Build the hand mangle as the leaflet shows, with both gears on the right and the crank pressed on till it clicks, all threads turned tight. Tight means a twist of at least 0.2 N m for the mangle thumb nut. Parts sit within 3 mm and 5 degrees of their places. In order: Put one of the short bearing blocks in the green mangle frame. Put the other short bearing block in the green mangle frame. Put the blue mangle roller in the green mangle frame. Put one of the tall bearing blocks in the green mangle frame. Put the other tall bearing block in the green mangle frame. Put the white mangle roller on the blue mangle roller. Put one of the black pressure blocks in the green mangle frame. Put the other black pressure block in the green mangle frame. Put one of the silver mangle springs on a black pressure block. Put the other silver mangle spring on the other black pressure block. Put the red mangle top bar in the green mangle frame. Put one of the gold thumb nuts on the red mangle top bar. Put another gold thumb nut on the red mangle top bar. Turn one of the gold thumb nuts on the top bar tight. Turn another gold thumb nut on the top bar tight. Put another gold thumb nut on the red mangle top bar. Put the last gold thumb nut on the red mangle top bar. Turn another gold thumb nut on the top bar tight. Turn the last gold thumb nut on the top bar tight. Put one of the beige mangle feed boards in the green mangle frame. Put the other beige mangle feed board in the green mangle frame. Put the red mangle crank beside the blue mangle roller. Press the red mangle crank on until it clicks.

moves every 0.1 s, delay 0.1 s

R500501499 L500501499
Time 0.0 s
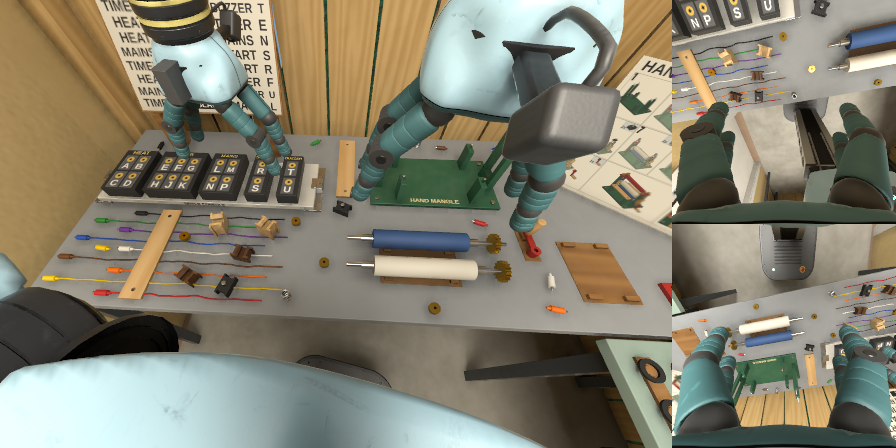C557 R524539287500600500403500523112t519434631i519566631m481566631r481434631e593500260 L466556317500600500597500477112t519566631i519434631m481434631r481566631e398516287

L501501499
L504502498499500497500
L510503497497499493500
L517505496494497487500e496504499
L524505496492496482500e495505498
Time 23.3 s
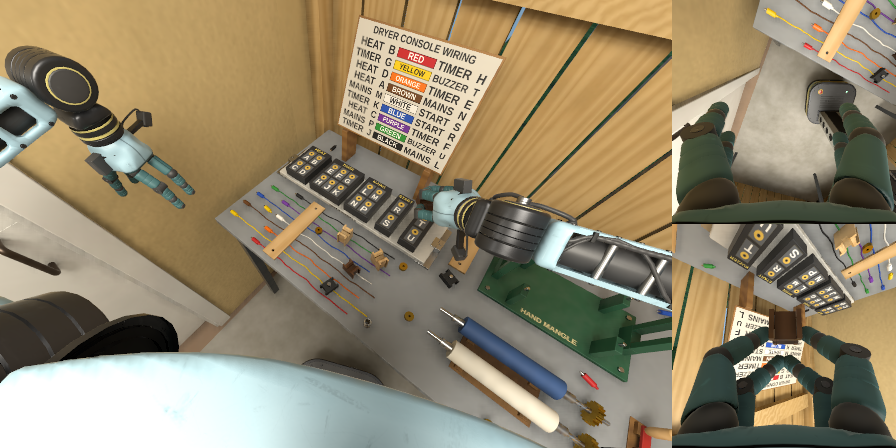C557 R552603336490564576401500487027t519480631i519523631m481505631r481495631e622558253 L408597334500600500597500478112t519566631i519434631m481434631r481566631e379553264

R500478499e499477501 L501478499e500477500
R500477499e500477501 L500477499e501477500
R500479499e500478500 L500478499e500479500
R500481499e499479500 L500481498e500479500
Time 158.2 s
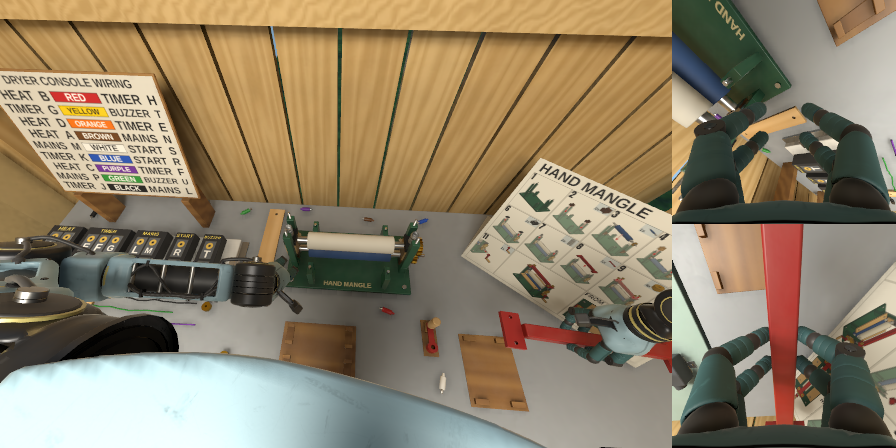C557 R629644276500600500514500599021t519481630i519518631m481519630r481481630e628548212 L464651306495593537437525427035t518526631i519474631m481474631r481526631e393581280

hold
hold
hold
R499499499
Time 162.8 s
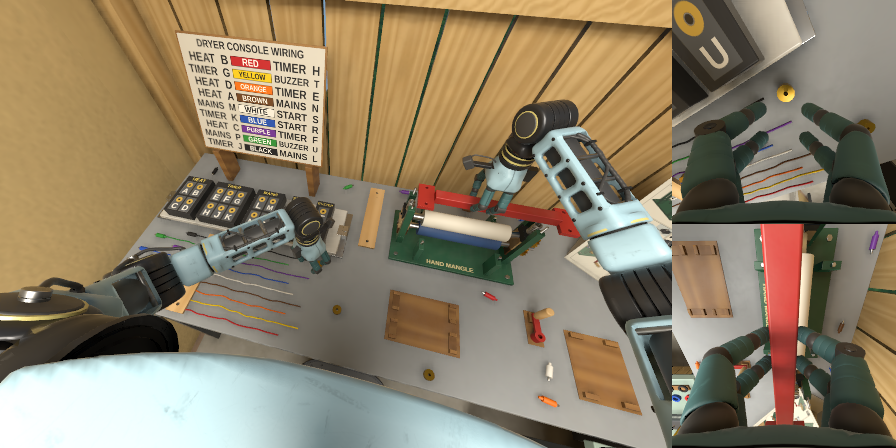C557 R587620350500600499522501598021t519481630i519518631m481519630r481481630e597574275 L483668328500600500573500432035t518526631i519474631m481474631r481526631e421602285

R493514513
R498510504
hold
hold
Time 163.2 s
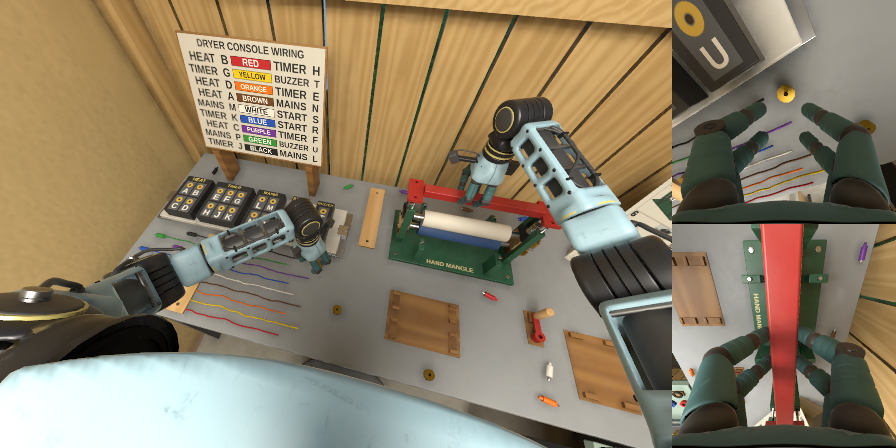C557 R585624354500600499522500597021t519481630i519518631m481519630r481481630e592574278 L483668328500600500573500432035t518526631i519474631m481474631r481526631e421602285

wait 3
R500499498 L500500499
L501499499
R500499498
R500499498
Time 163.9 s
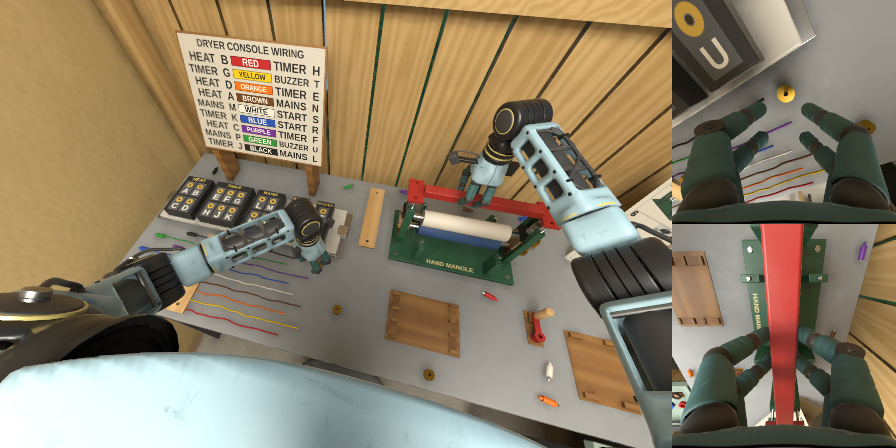C557 R585624354501600500522500597021t519481630i519518631m481519630r481481630e593574278 L483668328500600500573500431035t518526631i519474631m481474631r481526631e421602285

hold
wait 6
Rt500523491
R500500499
R501502499
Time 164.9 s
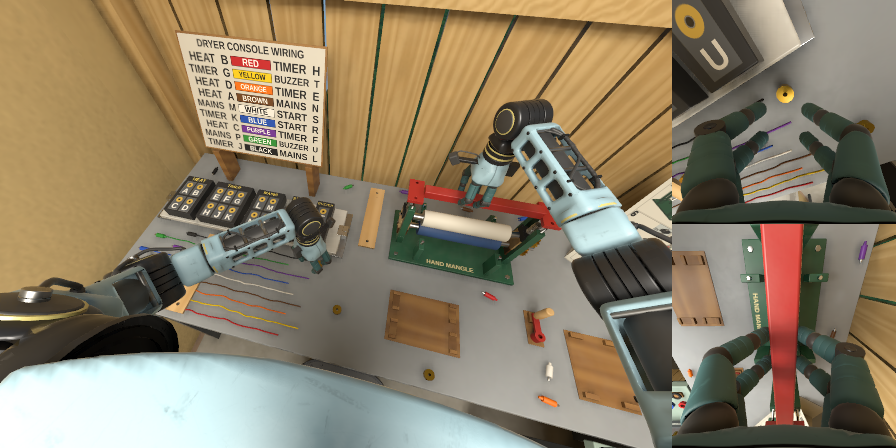C557 R585624354500600500522500597021t519481630i519518631m481519630r481481630e593574278 L483668328500600500573500431035t518526631i519474631m481474631r481526631e421602285

R501504499500501499500
R501505499
R500505498
R500505498
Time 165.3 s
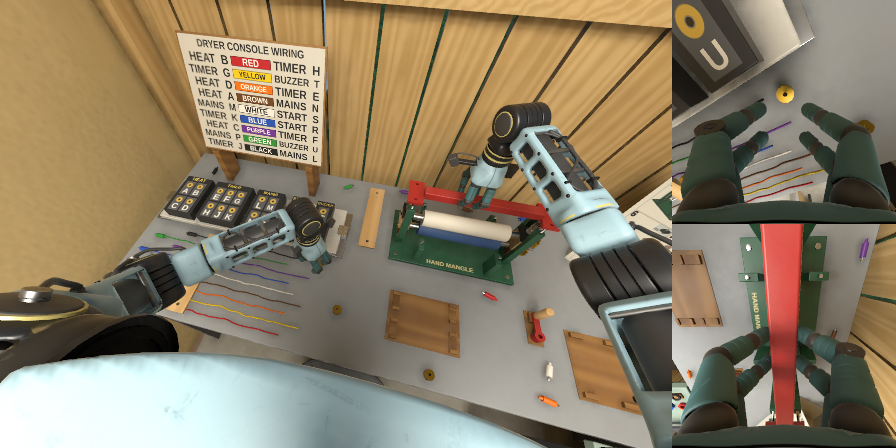C557 R586626354501600500523500597021t519481630i519518631m481519630r481481630e593574278 L483668328500600500573500431035t518526631i519474631m481474631r481526631e421602285

R499505499
R500505499
hold
hold
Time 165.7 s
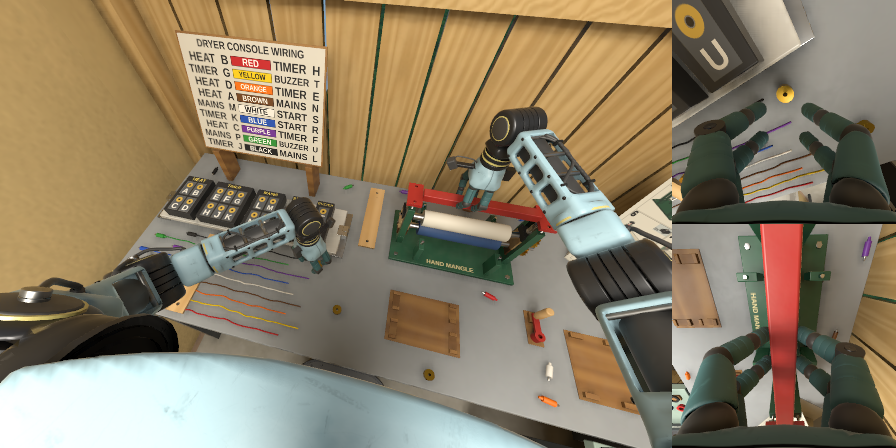C557 R586628354501600500523500597021t519481630i519518631m481519630r481481630e592575277 L483668328500600500573500431035t518526631i519474631m481474631r481526631e421602285

hold
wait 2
R499505499
R499511499
R499514498
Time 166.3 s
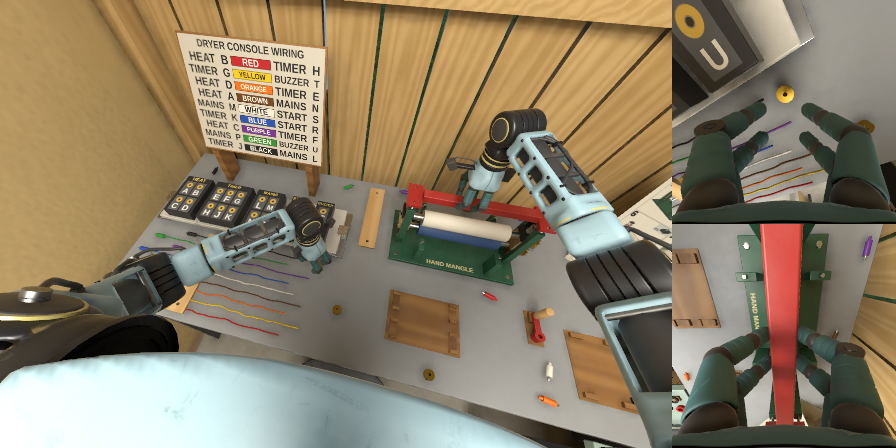C557 R586630354501600500523500597021t519481630i519518631m481519630r481481630e592576277 L483668328500600500573500431035t518526631i519474631m481474631r481526631e421602285

R499511498
R499506498
hold
hold
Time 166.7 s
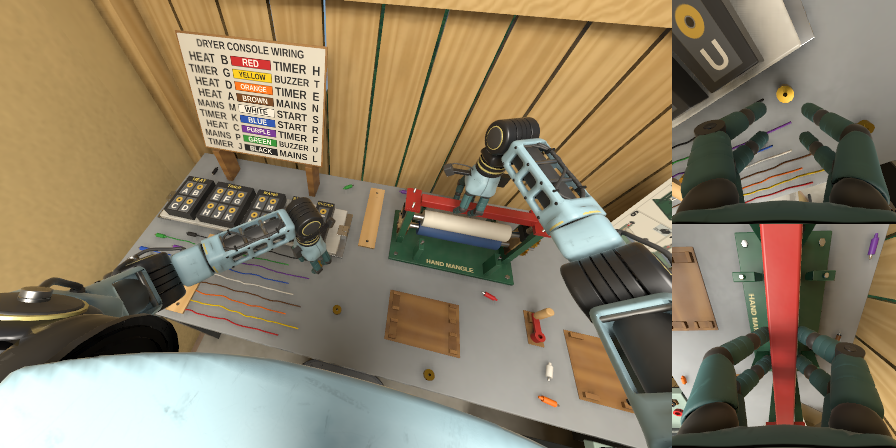C557 R586633354501600500523500597021t519481630i519518631m481519630r481481630e591577277 L483668329500600500573500431035t518526631i519474631m481474631r481526631e421602285

hold
R499502499
R499503499
R500499499
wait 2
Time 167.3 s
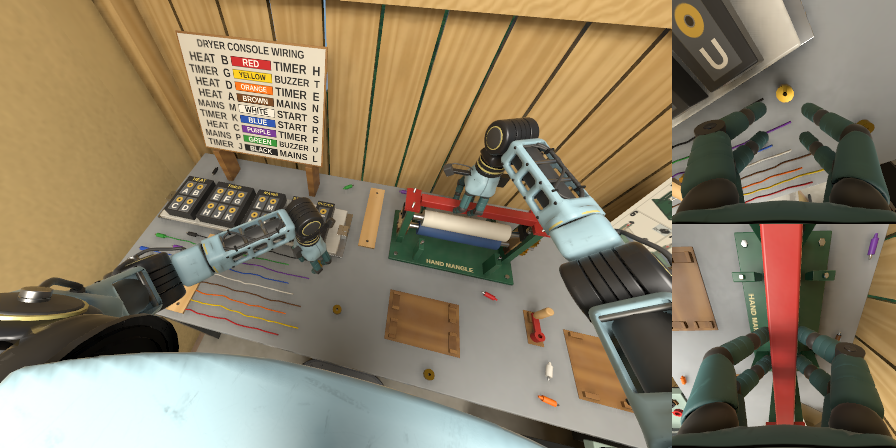C557 R586633354501600500523500597021t519481630i519518631m481519630r481481630e591576278 L483668329500600500573500431035t518526631i519474631m481474631r481526631e421602285

hold
hold
hold
L500511498
L500522498
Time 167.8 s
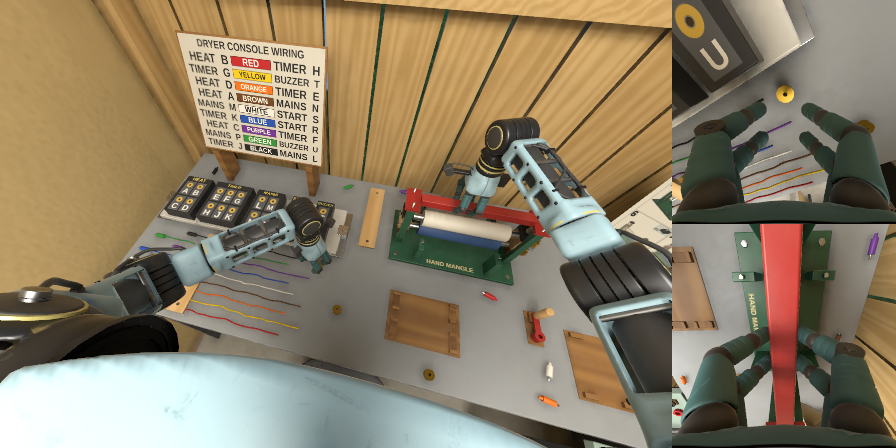C557 R586633354501600500523500597021t519481630i519518631m481519630r481481630e591576277 L483668329500600500573500431035t518526631i519474631m481474631r481526631e421602285

L500530498
L500531498
L500527498
L500521499
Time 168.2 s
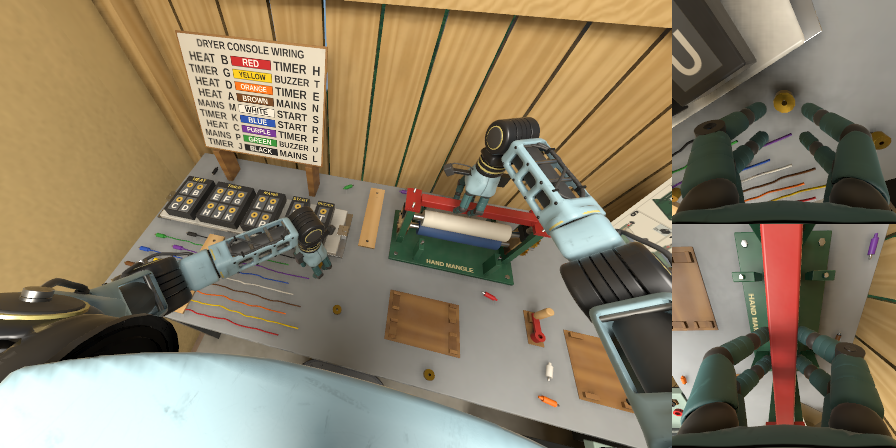C557 R586633354501600500523500597021t519481630i519518631m481519630r481481630e591576277 L483678328500600500573500431035t518526631i519474631m481474631r481526631e424604284

L500512499
hold
L499502499
Lt500496500i500505500m500504500r500496500
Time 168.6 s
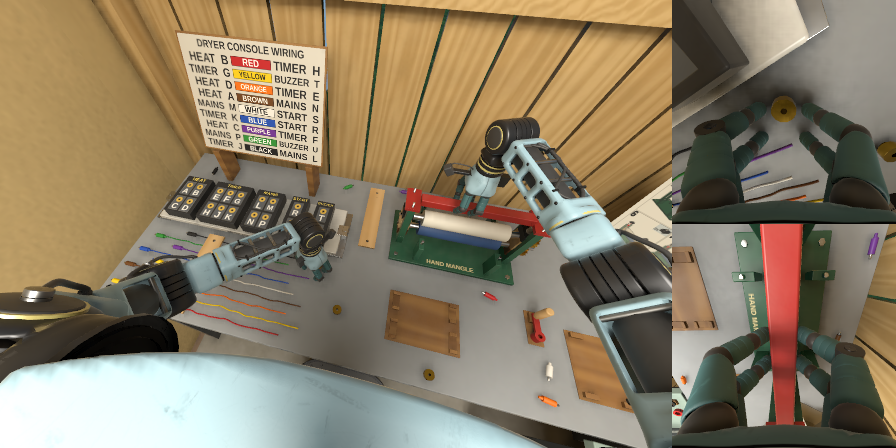C557 R586633354501600500523500597021t519481630i519518631m481519630r481481630e591576277 L484681328500600500573500431035t518526631i519474631m481474631r481526631e425605283

hold
Lt500496500m500504500
Lt500496500i500505500m500504500r500496500
Lt500496500i500505500m500504500r500496500
Lt500496500m500504500
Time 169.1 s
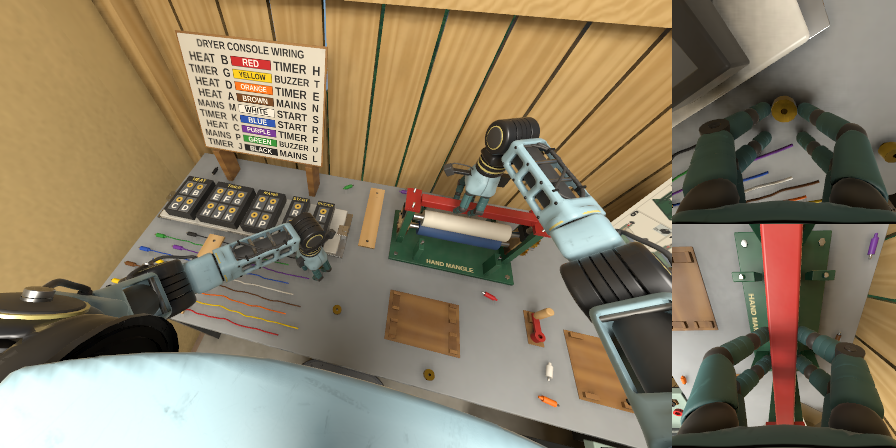C557 R586633354501600500523500597021t519481630i519518631m481519630r481481630e591576277 L483682328500600500573500431024t518520631i519480631m481479631r481521631e425605283

Lt500501500i500499500m500504500r500496500
Lm500504500r500496500
Lm500504500
Lm500504500r500496500
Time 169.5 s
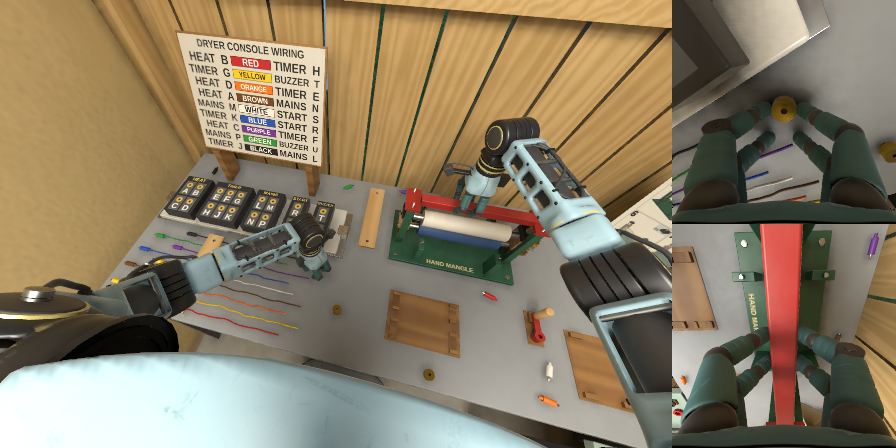C557 R586633354501600500523500597021t519481630i519518631m481519630r481481630e591576277 L483681328500600500573500431025t518521631i519480631m481483631r481517631e425605283

Lm500504500
Lm500504500r500496500
Lm500501500r500496500
Lm500498500
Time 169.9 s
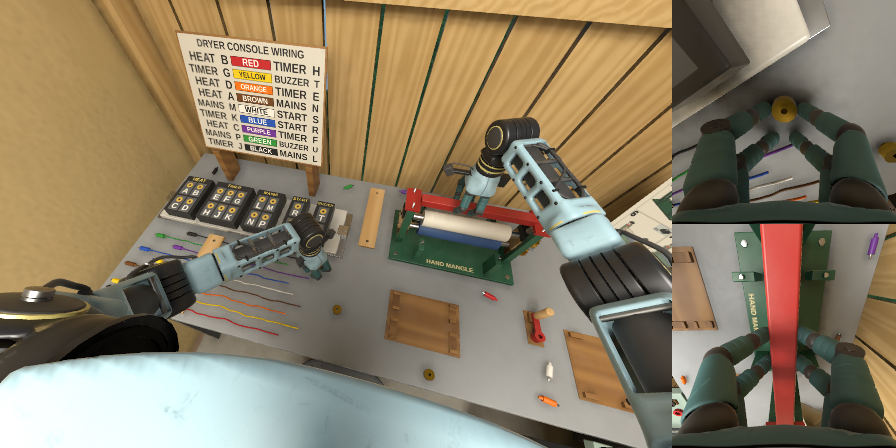C557 R586633354501600500523500597021t519481630i519518631m481519630r481481630e591576277 L483681328500600500573500431025t518521631i519479631m481488631r481513631e425605283

Lr500496500
Lr500496500
hold
Lr500496500
Lr500496500
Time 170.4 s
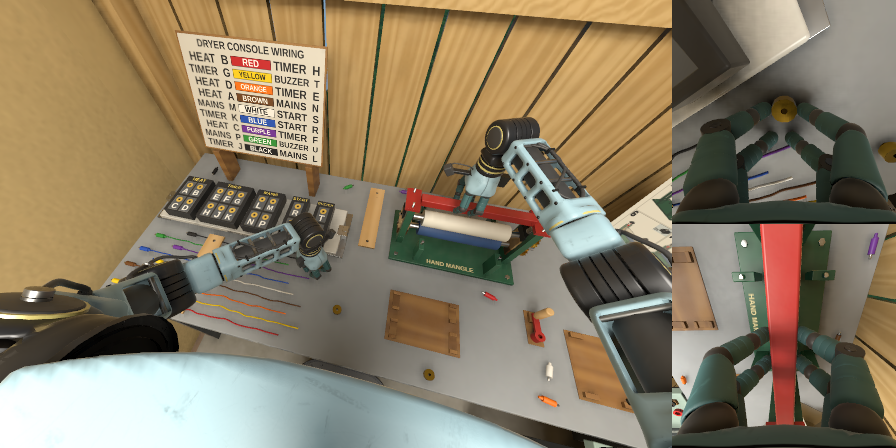C557 R586633354501600500523500597021t519481630i519518631m481519630r481481630e591576277 L483681328500600500573500431025t518521631i519479631m481485631r481508631e425605283

Li500501500r500498500
Lt500497499i500506498m500505498r500497498
Lt500496500i500505500m500504500r500498500
Li500502501r500499501
Lt500502500i500499500m500502501
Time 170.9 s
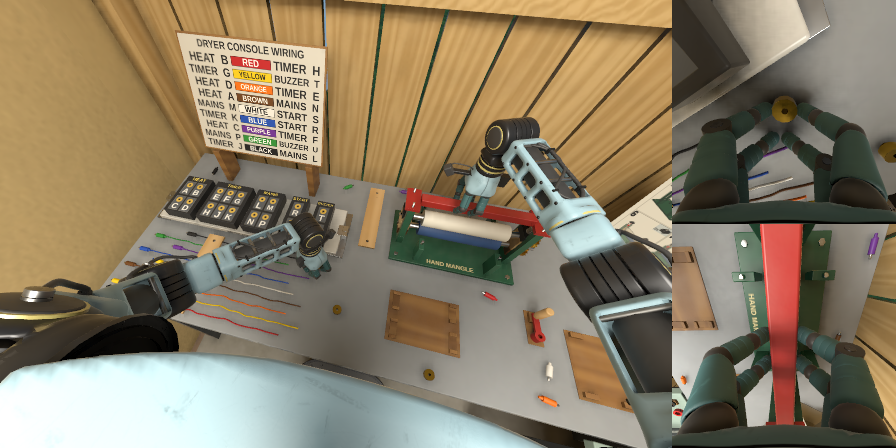C557 R586633354501600500523500597021t519481630i519518631m481519630r481481630e591576277 L483682328500600500573500431022t518519631i519481631m481489630r481504630e425605283

Lt500502500m500503501
Lm500504500
Lm500505500
Lm500506500
Lt500497499i500505499m500505498r500494497
Lt500496500i500504500m500504499r500499499
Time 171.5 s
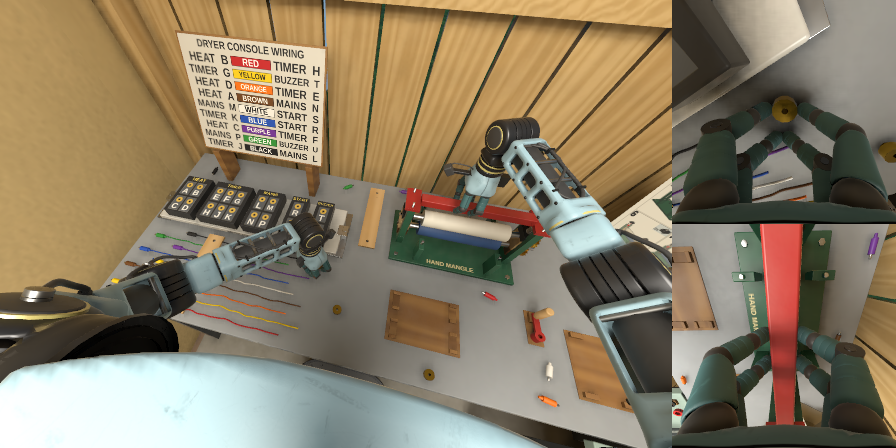C557 R586633354501600500523500597021t519481630i519518631m481519630r481481630e591576277 L483682328500600500573500431023t518520631i519481631m481492632r481505632e425605283

Lt500496500i500504500
Lt500498500i500503499m500506498r500494498
Lt500495498i500509497m500511495r500489495
Lt500493497i500513495m500515493r500485493
hold
Lt500492498m500515493r500485493
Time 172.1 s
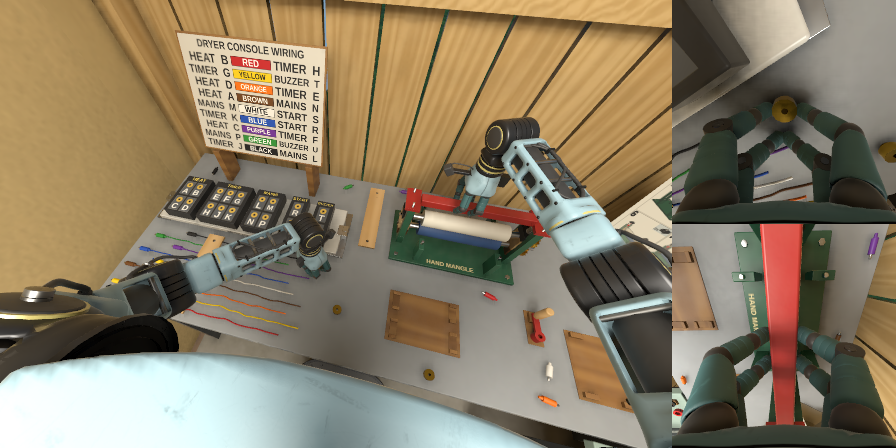C557 R586633354501600500523500597021t519481630i519518631m481519630r481481630e591576277 L483682328500600500573500431020t518519630i519482631m481494631r481505631e425605283

Li500513496
hold
Rm500463477r500537477
hold
R500500499t500517494i500470485m500471485r500529485
Rt500506498i500489496m500489496r500511496
Rt500499500i500501500m500501500r500499500
Rt500497500i500503500m500503500r500497500
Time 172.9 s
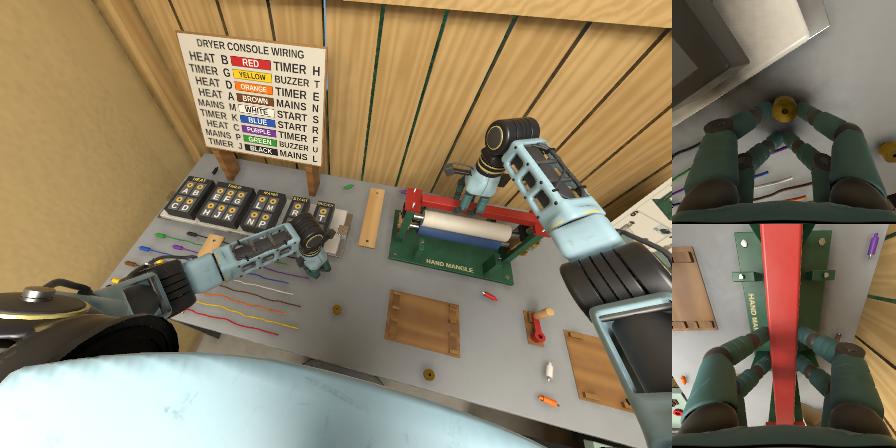C557 R586633354501600500523500597023t519480631i519519631m481519630r481480630e591576278 L483682328500600500573500431020t518519631i519482631m481494631r481505632e425605283

Rt500495500i500505500m500505500r500495500
Rt500491500i500510500m500509500r500492500
Rt500493500i500508500
Rt500496500m500505500
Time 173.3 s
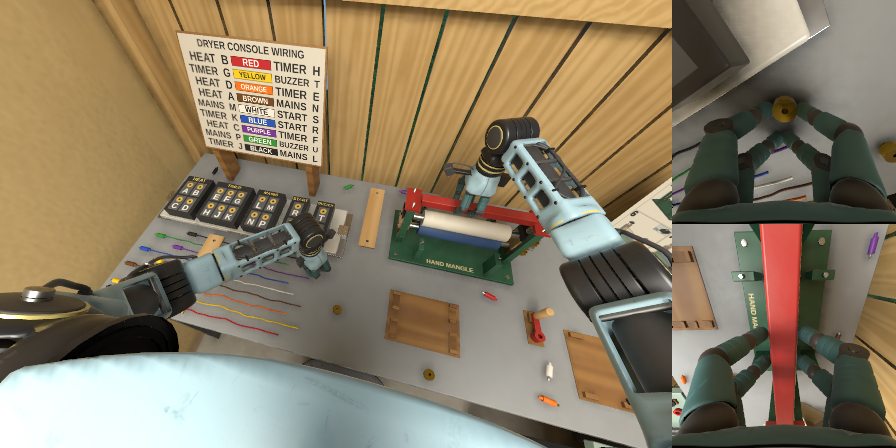C557 R586633354501600500523500597037t519473631i519526631m481526631r481474631e591576278 L483682328500600500573500431020t518519631i519482631m481494631r481505632e425605283

R499498498i500502500 L500499499
R497483497501499500500 L500491499
R492468494t500503500i500497500m500497500r500503500 L499482499
R475467483500496500500t500506499i500489498m500490498r500510498 L493473501
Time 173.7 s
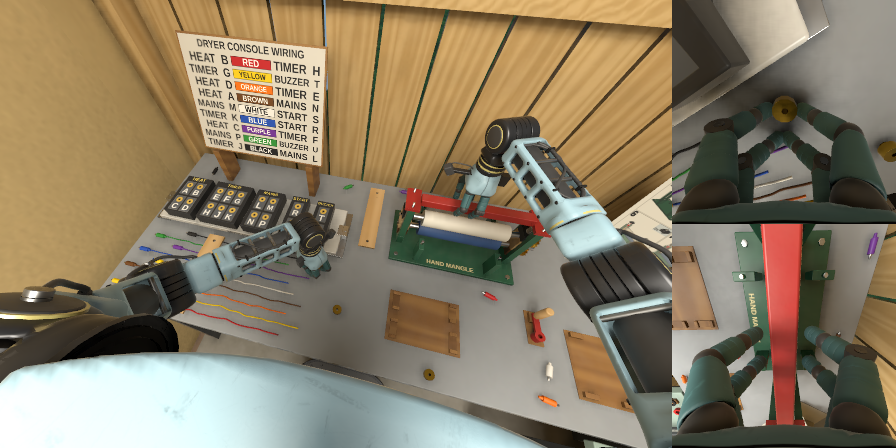C557 R586630354501600500523499597042t519471631i519529631m481529631r481471631e593576277 L483680328500600500573500431020t518519631i519482631m481494631r481505632e424605283

R458476470499493500500t500503500i500497500m500497500r500503500 L485470503
R444489460499491500500t500509498i500486496m500486497r500514497 L469477507
R438496456499490501500t500499501i500503501m500503501r500497501 L457488510e468484499
R437502455499490501500e502516488 L453496510
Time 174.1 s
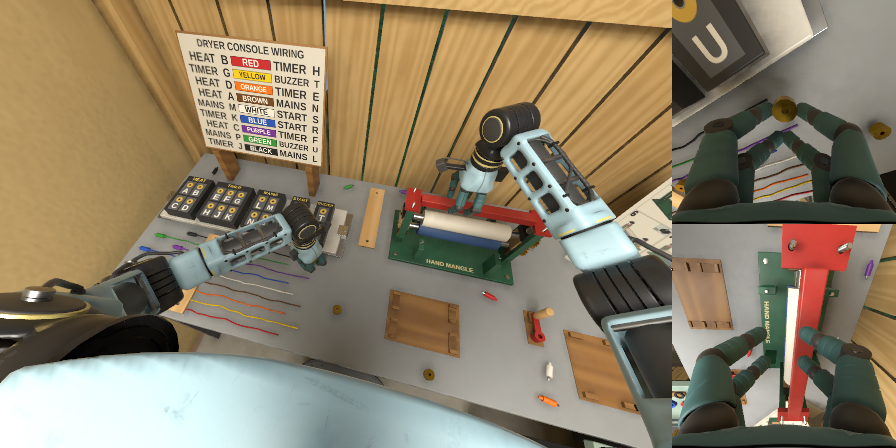C557 R572622344502600501515499599026t519478630i519520630m481520629r481480629e596581272 L477671330500600500573500431020t518519631i519482631m481494631r481505632e416601283

R437506456499490501500e501510492 L459499510
R438514456499490501500e496511494 L474500506
R440522457499489501500
R444533460499489501500
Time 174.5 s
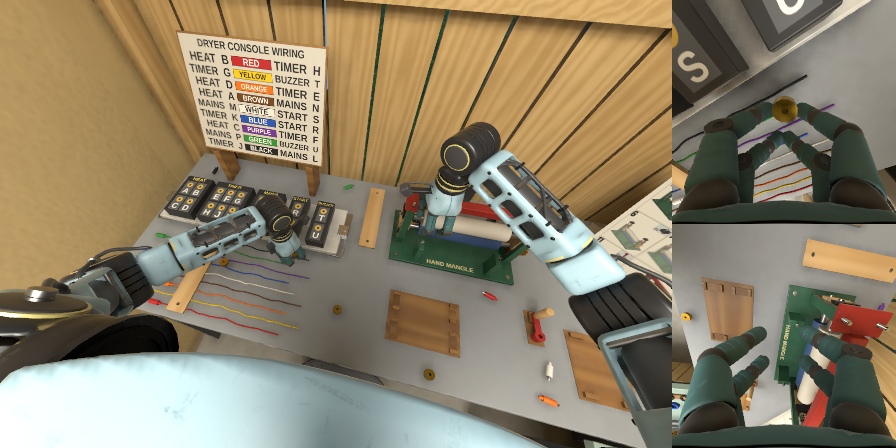C557 R551624329502600501503499600035t519474631i519525631m481526631r481474631e595586269 L465670333500600500573500431020t518519631i519482631m481494631r481505632e410597282

R447541463499489501500
R451548465499490501500
R452551466499490501500
R454552467500490501500
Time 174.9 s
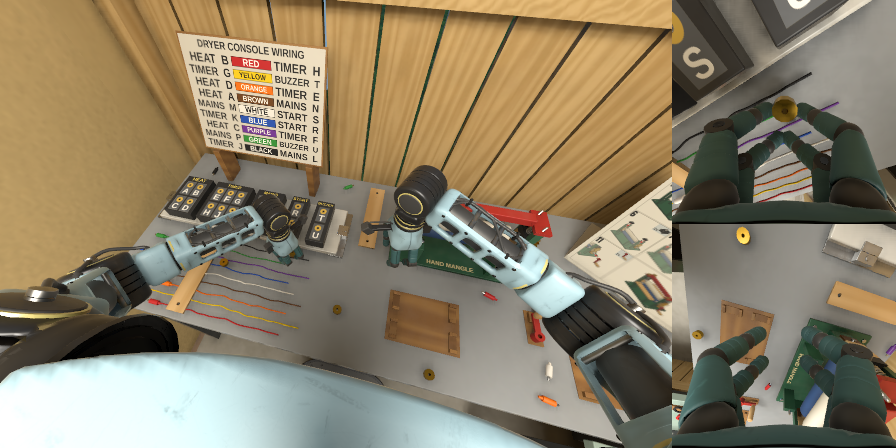C557 R533639316501600500490500600035t519474631i519526631m481526631r481474631e588594266 L464670333500600500573500431020t518519631i519482631m481494631r481505632e410597282

R455552467500490501500
R455552468500490501500
R456551469500490501500
R461545472500491501500
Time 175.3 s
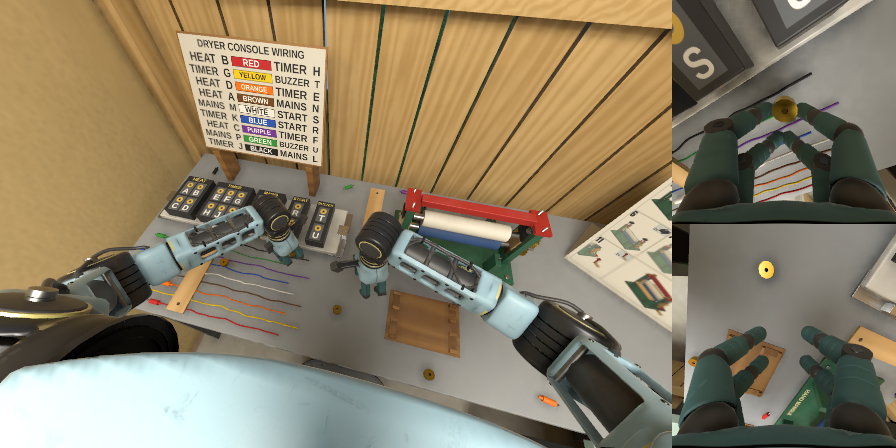C557 R517657306501600500478500598035t519474631i519526631m481526631r481474631e579601263 L464670333500600500573500431020t518519631i519482631m481494631r481505632e410597282

R469537477500493501500
R481523485
hold
hold
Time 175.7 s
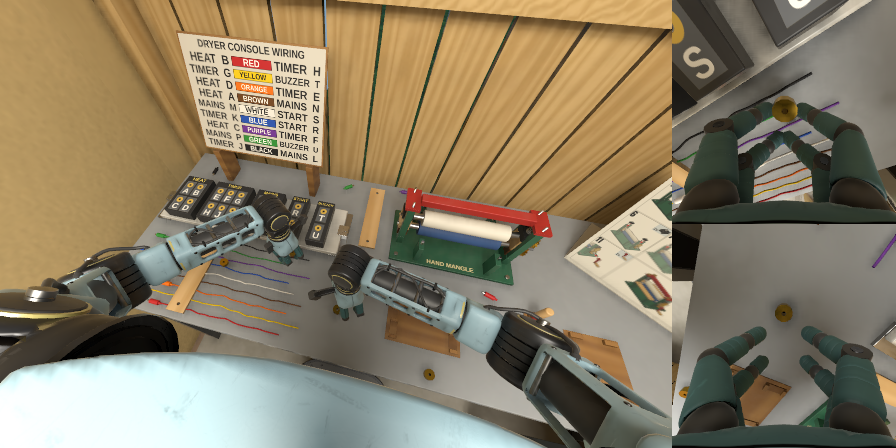C557 R507668298500600500471500596035t519474631i519526631m481526631r481474631e573604261 L464670333500600500573500431020t518519631i519482631m481494631r481505632e410597283

hold
hold
hold
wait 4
R500511500
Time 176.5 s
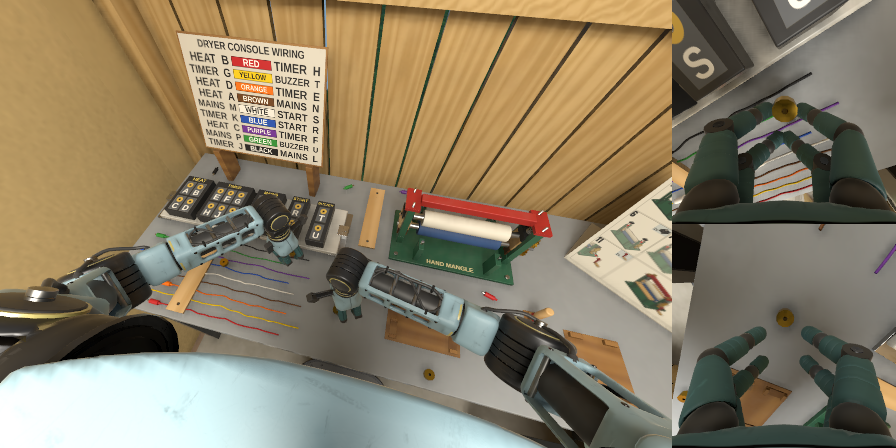C557 R507668298500600500471500596035t519474631i519526631m481526631r481474631e573604261 L464670333500600500573500431020t518519631i519482631m481494631r481505632e410597282

R500521500501500500500
R499529500
R500530500
R500526500
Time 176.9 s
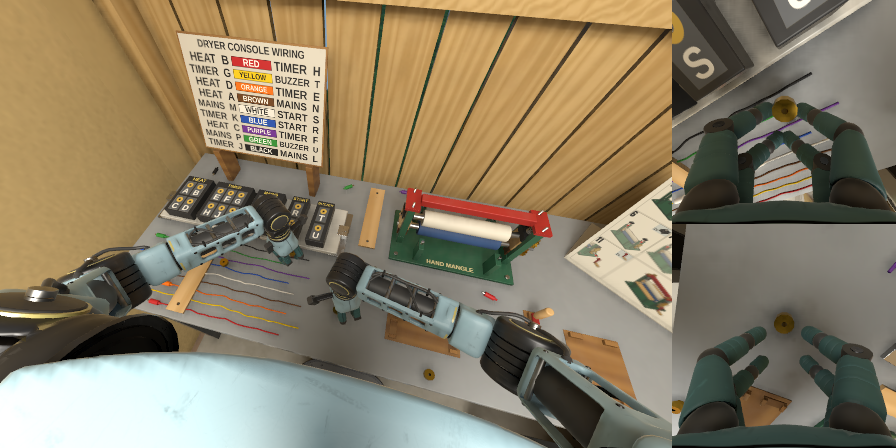C557 R507677299500600500471500596035t519474631i519526631m481526631r481474631e570605260 L464670333500600500573500431020t518519631i519482631m481494631r481505632e410597282

R500520499
R500513499
hold
R501502499
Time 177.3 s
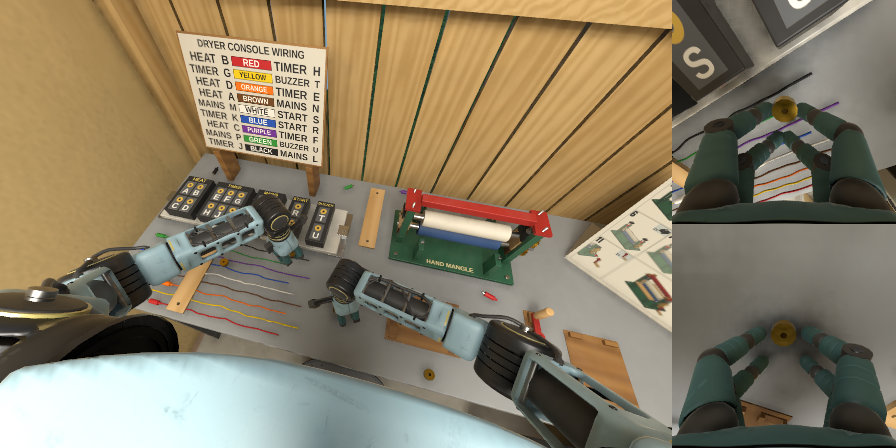C557 R506682299500600501471499596035t519474631i519526631m481526631r481474631e569606259 L464670333500600500573500431020t518519631i519482631m481494631r481505632e410597282

Rt500505500i500494500m500496500r500505500
hold
Rt500505500m500496500
Rt500505500i500494500m500496500r500504500
